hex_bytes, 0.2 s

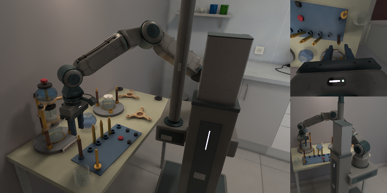R -250 463 638, 0 100 0, -30 0 -95, 37. Base. Camera 622, 2 44 90, 100 -4 0

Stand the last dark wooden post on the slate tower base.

800800800800800800A96800800800
